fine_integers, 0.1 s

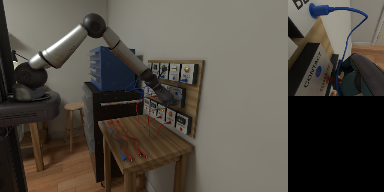R 748 -136 227, 69 17 -71, -2 -97 -25, 0, tips 9 39 123, 16 59 126, 7 45 63, -10 43 56, -22 42 51. Base. Camera 201 -785 456, 46 86 -23, 89 -46 4
74758,-13553,22669,-27024,1628,-10695,0,910,3948,12255,1626,5904,12574,692,4479,6318,-973,4312,5616,-2194,4214,5066,0,0,0

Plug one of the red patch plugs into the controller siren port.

75501,-12906,22553,-26928,1496,-10736,0,1777,6089,11386,2027,3357,11453,686,4481,6309,-981,4323,5609,-2161,4219,5052,5,0,-1
